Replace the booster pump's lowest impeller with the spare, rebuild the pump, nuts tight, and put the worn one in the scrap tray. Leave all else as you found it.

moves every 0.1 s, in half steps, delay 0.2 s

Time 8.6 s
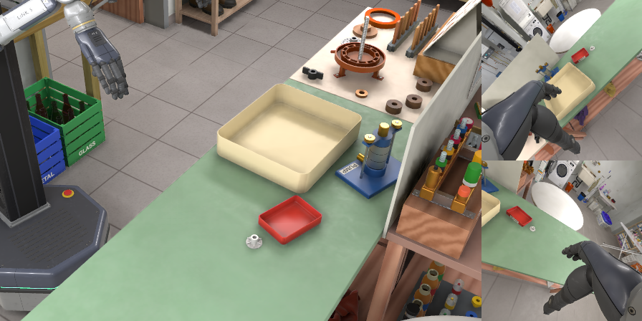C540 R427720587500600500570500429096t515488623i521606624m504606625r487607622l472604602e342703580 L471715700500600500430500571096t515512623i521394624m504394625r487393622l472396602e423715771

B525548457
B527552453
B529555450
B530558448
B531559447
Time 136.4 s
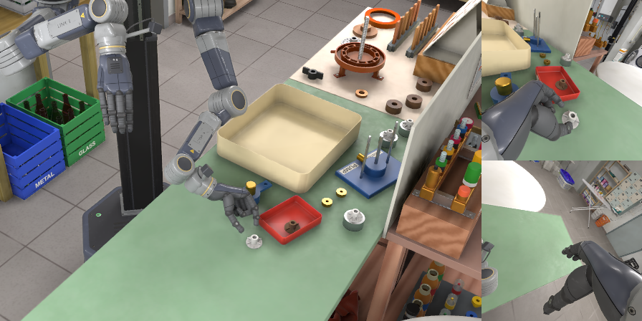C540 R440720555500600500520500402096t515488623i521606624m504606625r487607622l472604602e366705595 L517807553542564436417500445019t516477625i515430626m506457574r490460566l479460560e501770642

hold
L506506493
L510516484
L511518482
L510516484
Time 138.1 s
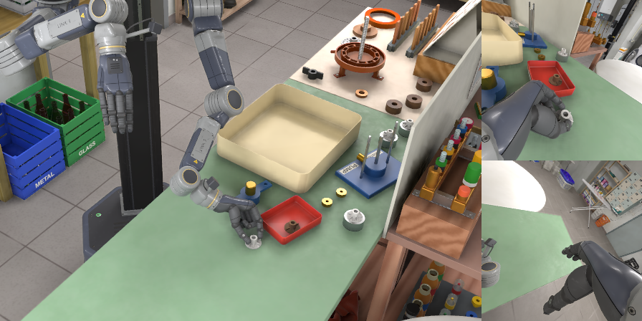C540 R440720555500600500520500402096t515488623i521606624m504606625r487607622l472604602e366705595 L521813548542564436417500445012t515472625i515435626m506457574r490460566l479460560e498767638

Lt502482494i503520492m500500497r500500497
Lt501479493i503521492m500500497l500500497
L501490502t501478493i503523491m500500497r500500497
L501478502t500480493i504524491m500500497r500500497l501500498
L505458506m500500497r500500497l501499498
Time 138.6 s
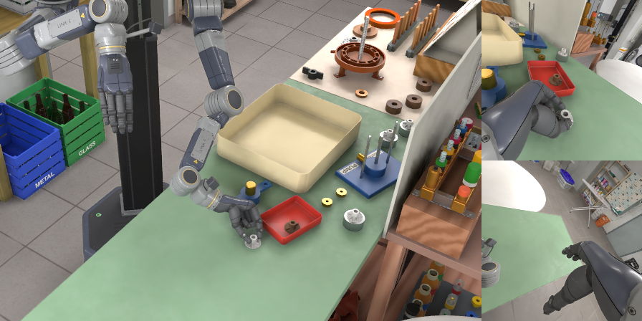C540 R440720555500600500520500402096t515488623i521606624m504606625r487607622l472604602e366705595 L521813548542564436417500445009t516471624i515436626m506457572r490460564l479460558e498767638

L514434516500502500500m500500497r500500497l501499498
L529424533t500481494m500500497l500500498e549506530
L549430552m500500497r500499497l500500498e559512546
L563444565500502500500
L571460573m500500497l500499498
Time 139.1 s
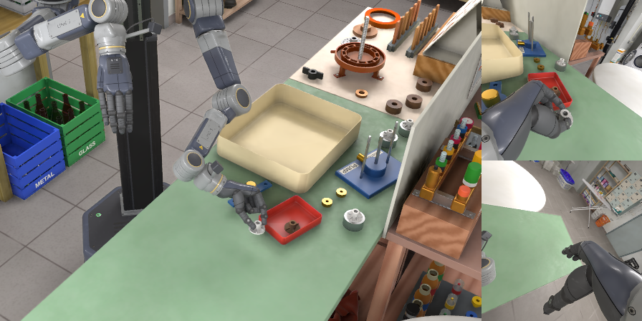C540 R440720555500600500520500402096t515488623i521606624m504606625r487607622l472604602e366705595 L524800552541564436416500446009t516469624i515436626m506456567r490460560l479460554e505768642

L573470576499502498500m500499498r499499498
L573474576e531524581
L576476577498502501500e524520579
L576478577e513520580
L574478578500502500500t499481494m500499499r500498499l500499499e502518576
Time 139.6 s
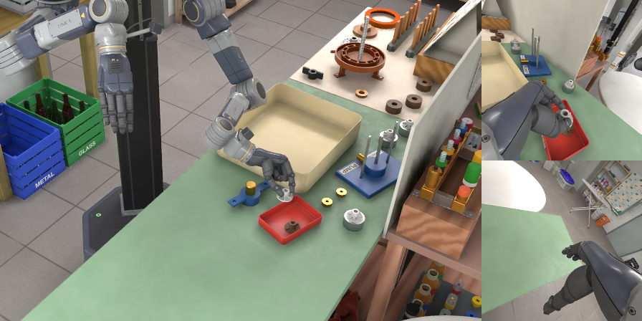C540 R440720555500600500520500402096t515488623i521606624m504606625r487607622l472604602e366705595 L541789569540564435415500447009t516469624i515436626m507456564r490459557l479459552e517775663

L574476578e498516572
L574476578499502498500e494512567
L576478577e489510562
L576478577e490506555
L574478578500502500500e492502550
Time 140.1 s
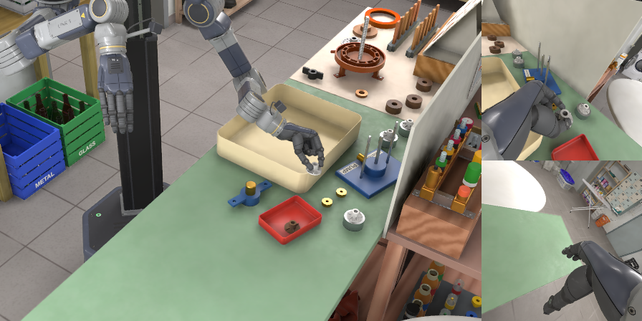C540 R440720555500600500520500402096t515488623i521606624m504606625r487607622l472604602e366705595 L565783593538564434414500450010t516470624i515436626m507455562r490457556l478458551e518780685

L574476578e495500546
L574476578e499496540
L574476578500502500500e505492540
L576476577e503494530
L575476571e497500508
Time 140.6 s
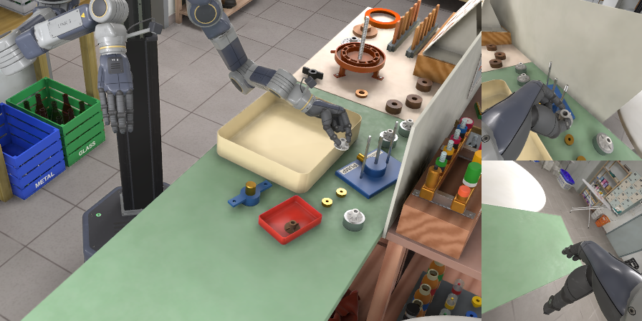C540 R440720555500600500520500402096t515488623i521606624m504606625r487607622l472604602e366705595 L584777612537564433413500451010t516470624i515436626m507455562r490457556l478458551e515781699

L571478562499502498500e499502489
L562486538e511496486
L549494501e529486487
L541504474502500499500t499482494e536480483
L536512463
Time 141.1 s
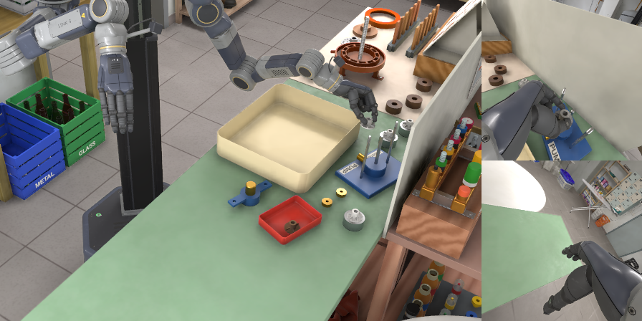C540 R440720555500600500520500402096t515488623i521606624m504606625r487607622l472604602e366705594 L606771631536564432412500453010t515470624i515436626m507455562r490457556l478458551e516780702

L523512469500500500500
L509504485
hold
hold
hold
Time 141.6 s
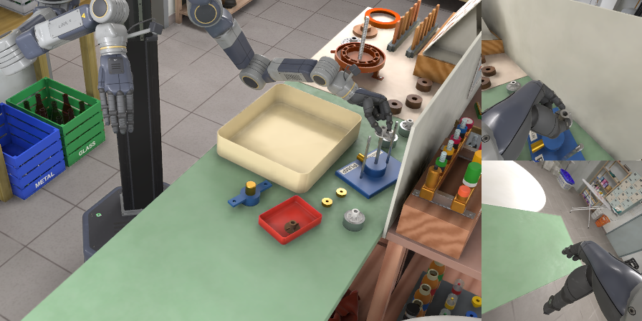C540 R441720555500600500520500402096t515488623i521606624m504606625r487607622l472604602e366705595 L615774624535565432412500453010t515470624i515436626m507455562r490457555l478458551e524776698

hold
hold
L495498503
L495498503
hold
hold
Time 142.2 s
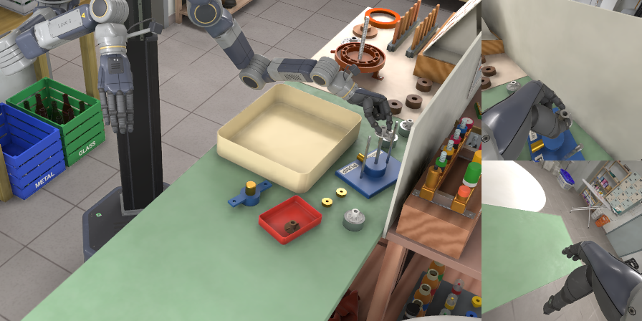C540 R440720555500600500520500402096t515488623i521606624m504606625r487607622l472604602e366705595 L615774624536564432412500453010t515470624i515436626m507455562r490457556l478458551e523776698

L500502500506502493500
L502506499510502489500
L500512500
L498518501501500497500t499482494i505525490
L498520501
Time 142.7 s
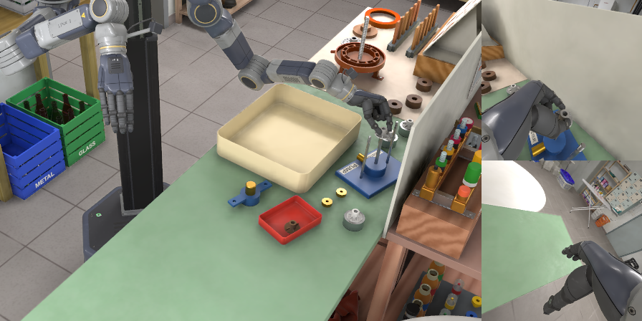C540 R440720555500600500520500402096t515488623i521606624m504606625r487607622l472604602e366705595 L615775624538565435411505454010t515470624i515436626m507455562r490457555l478458551e523777698

L496522502
L499536503
L502548504t503482495i498516493e486510502
L501566506e481512502
L501588506t502481494e475514498
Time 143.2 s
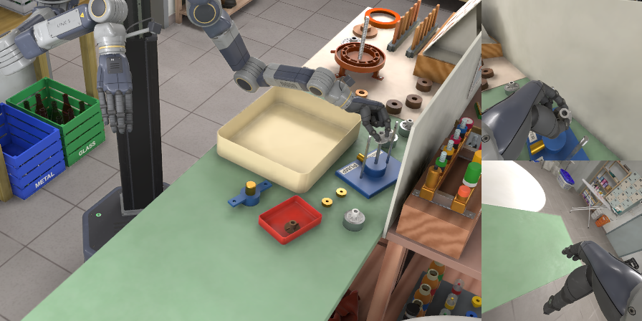C540 R440720555500600500520500402096t515488623i521606624m504606625r487607622l472604602e366705595 L615780623539564434411508455005t514469624i522443624m507455562r490457556l478458551e519779697

L500586504t499483494e476514496
L498570505e479512497
L497552508e485508496
L496538506e492504497
L498530505
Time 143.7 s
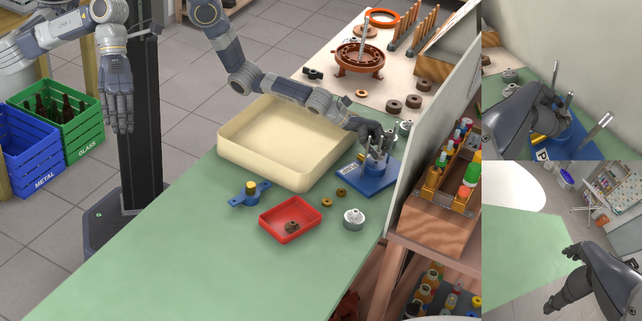C540 R440720555500600500520500402096t515488623i521606624m504606625r487607622l472604602e366705594 L615798623539565434411507455005t517468624i518441625m507455562r490457555l478458551e514782697

L499526507
L499516507
hold
hold
Lt499491497i500509497
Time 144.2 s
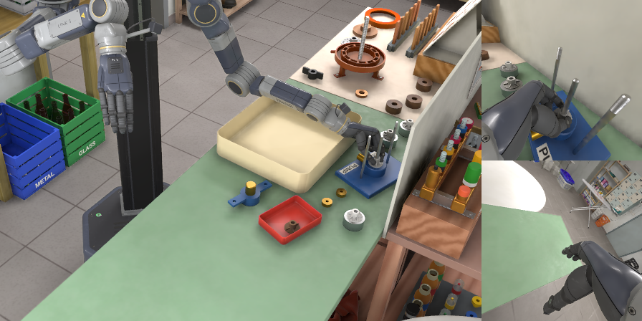C540 R440720555500600500520500402096t515488623i521606624m504606625r487607622l472604602e366705595 L615804623539565434411507455005t518468624i518441625m507455562r490457555l478458551e513783697

L498502505t499500500i500501500
Lt500502500i500499500
Lt500503500i501497500
Lt499503500i500496500
L496500506t498508500i499491500m500501503r500501502l500501501
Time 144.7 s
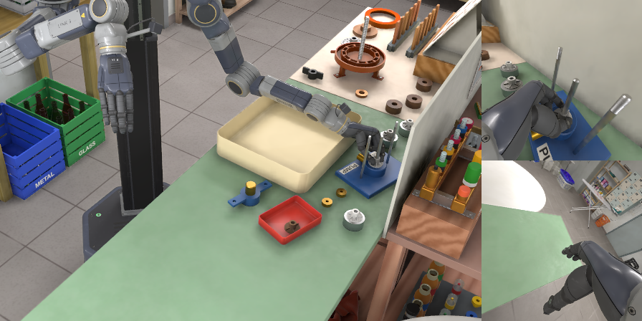C540 R440720555500600500520500402096t515488623i521606624m504606625r487607622l472604602e366705595 L615804623539565435411507454008t519470624i518440625m507455562r490457555l478458551e513783697

L492492512t496519500i498480500m500502507r500504504l501503503
L490480520t495531499i497468499m500502507r500501505l500501504
L483458530500502500500t495530498i498471498m500501507r500501503l500501503
L479440536498504501500t498513499i499489499m500500505r500500506l500501506
L487440535498506501500t500499501i500502501
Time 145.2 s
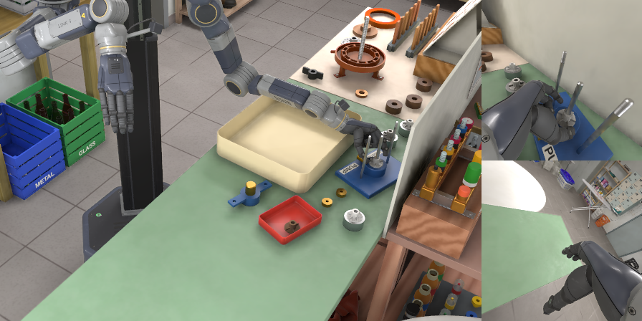C540 R440720555500600500520500402096t515488623i521606624m504606625r487607622l472604602e366705594 L614802625539565435411507454034t516487624i516419625m507457568r490459559l478460553e511783698

L502450532498506501500t501493501i500506501m500500502r500501505e503498505
L520466553498506501500i500504501r500500502l501500501e499502498
L532480578499506503500e497502497
L539490594499508503500t500499500e502500499
L541496598498508501500e509496500
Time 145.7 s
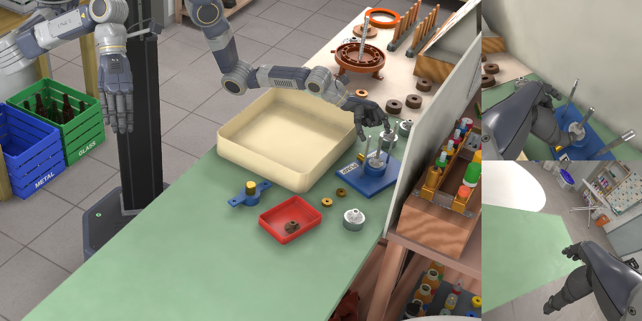C540 R440720555500600500520500402096t515488623i521606624m504606625r487607622l472604602e366705595 L614788639534565432409505459047t515496624i515411625m507457574r490460566l479461559e509784700

L540498601498508501500e517492499
L539502599499508503500e525488497
L538514591499508503500e531488495
L532530578498508501500e529488491
L520550548498508501500e517492494
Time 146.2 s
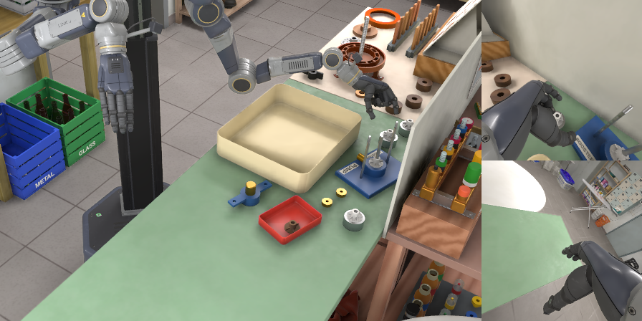C540 R440720555500600500520500402096t515488623i521606624m504606625r487607622l472604602e366705594 L626788666527565429406502466046t515495624i515411625m507457574r490460566l479461559e512783700

L510564517500506500500
L506564493500504500500
L505552478501504502500
L503528483
hold
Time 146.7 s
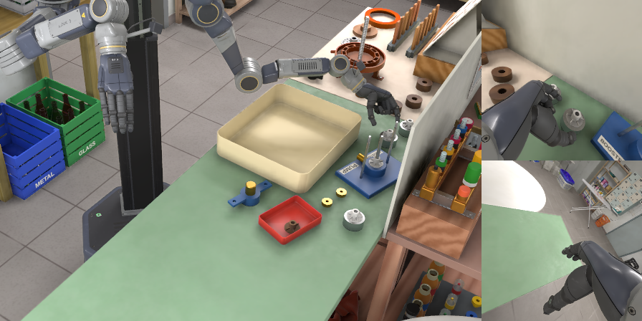C540 R440720555500600500520500402096t515488623i521606624m504606625r487607622l472604602e366705595 L631804672522564426404500472046t515495624i515411625m507457574r490460566l479461559e516781699

hold
hold
L500508491
L502516481
L502518477
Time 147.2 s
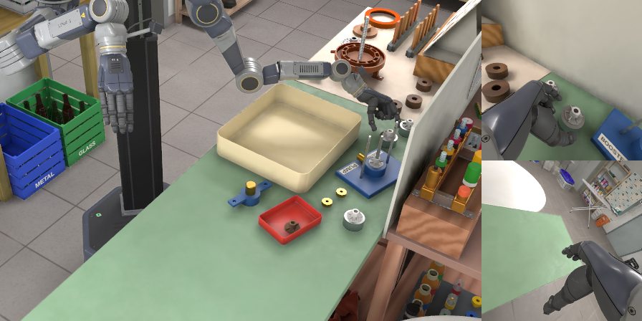C540 R440720555500600500520500402096t515488623i521606624m504606625r487607622l472604602e366705595 L631806671521564426404500472046t515495624i515411625m507457574r490460566l479461559e517780698

L504516480499500498500
L501514484
L501508488
L500504496
hold
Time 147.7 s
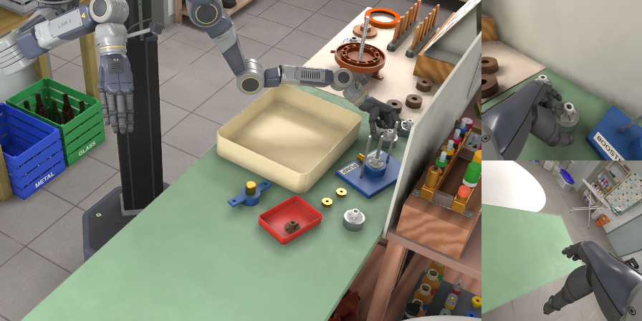C540 R440720555500600500520500402096t515488623i521606624m504606625r487607622l472604602e366705595 L633811665521564426404500473046t515495624i515411625m507457574r490460566l479461559e518780696

hold
Lt500495500i500504500
Lt500494500i500505500
hold
Lt500495500i500505500
Lt500496500i500505500
Lt500496500i500505500
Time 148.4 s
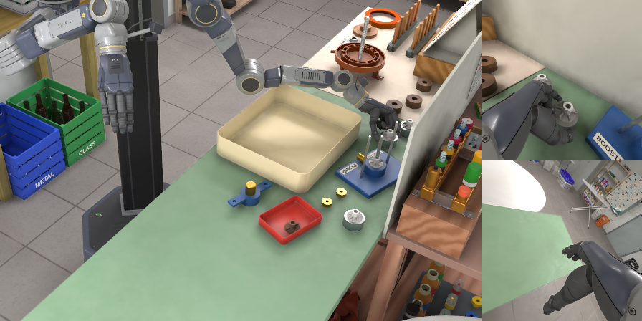C540 R440720555500600500520500402096t515488623i521606624m504606625r487607622l472604602e366705595 L633812664521564426404500472038t515489624i515417625m507457574r490460566l479461559e518780696

hold
Lt501486499i501515499m500500498r500500498l500500498
Lt502475496i502525495m500500497r500500497
Lt502471495i503528494m500500497l501500497
L498496501t502470493i503530493m500500497r500500497
L498484501t502469493m500500497r500500497l501499497
L498468501m500500497
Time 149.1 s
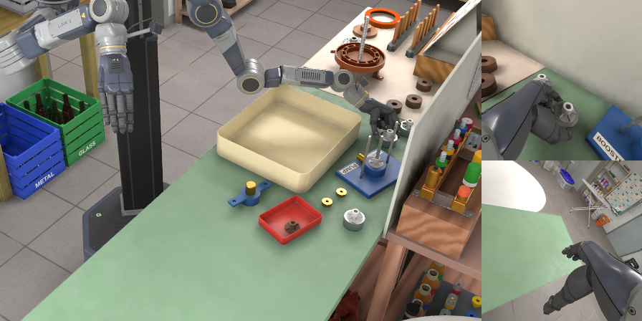C540 R440720555500600500520500402096t515488623i521606624m504606625r487607622l472604602e366705595 L633812664521564426404500472033t515487624i515420625m507457571r490460563l479461557e518780696

L496446502500496500500m500500497r500500497l500500498
L496422502500494500500t503470493m500500497l500500498
L496402500500492500500m500500497r500499497l500500498
L495390498500490500500
L494386496499490498500m500499498l500499499e517488503
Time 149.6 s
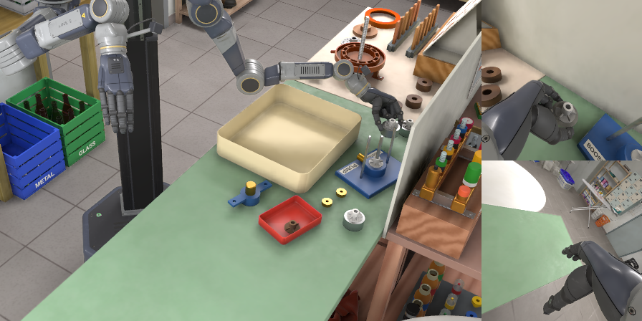C540 R440720555500600500520500402096t515488623i521606624m504606625r487607622l472604602e366705595 L633798664523564427405500469033t514486624i515420625m507457566r490460559l479460553e518780696

L494386496499492498500m500499498r499499498l500499499
L490386493500492500500
L486388489500492500500
L483388486500490500500m500499499r500498499l500499499
L479390479500490500500e539470493
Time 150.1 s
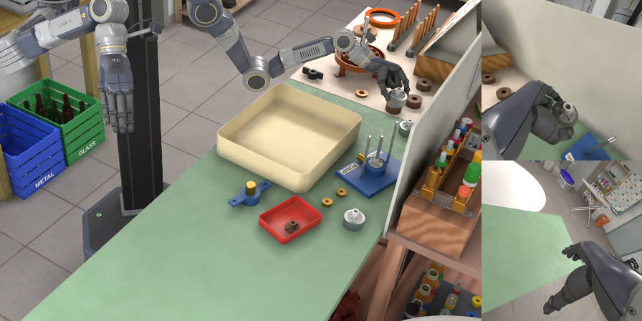C540 R440720555500600500520500402096t515488623i521606624m504606625r487607622l472604602e366705595 L631768662530564430408500461033t514486624i515420625m507456563r490458556l478459551e523777696

L471394471500492500500e538468491
L463406462500492500500e534470482
L452432449500492500500e520482476
L445460437500492500500e504496471
L436492428498492501500e487514466
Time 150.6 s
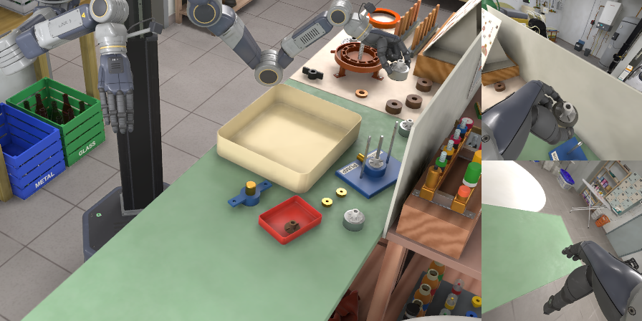C540 R440720555500600500520500402096t515488623i521606624m504606625r487607622l472604602e366705595 L624740654537564433412500452034t514486624i515420625m507455562r490457556l478458551e533769693

L432520425500492500500e471528465
L443548438500492500500e456538476
L457572456500492500500e442544489
L477592475500490500500e434546500
L493600485500490500500e436540505
